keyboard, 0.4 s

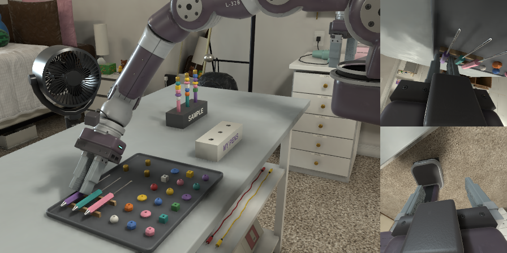R 459 208 1103, 0 100 0, 72 0 69, 94. L -239 391 683, -38 74 -56, 88 9 -47, 19. Base. Camera 1206, -1 35 94, 100 1 0

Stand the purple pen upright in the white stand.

L> f4
